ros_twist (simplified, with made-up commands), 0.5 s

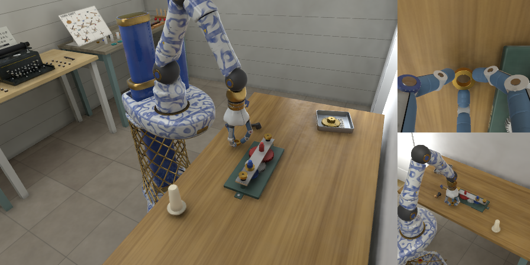R 405 66 868, -1 0 -100, 99 -14 -1, 27, tips 0 -22 146, 19 11 146, -18 10 146. Base. Camera 1027 -524 1504, -68 46 -57, 60 79 -8

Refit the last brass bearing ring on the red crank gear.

twist: {linear: {x: 0.145, y: 0.008, z: 0.117}, angular: {x: 0.00, y: 0.00, z: 0.00}}
gripper: {position: 0.012}
thumb: {thumb_x: 0.000, thumb_y: 0.000, thumb_z: 0.000}
index: {index_x: -0.003, index_y: -0.001, index_z: -0.001}
middle: {middle_x: 0.000, middle_y: 0.000, middle_z: 0.000}
cmd_vel: {linear: {x: 0.000, y: 0.000}, angular: {z: 0.000}}
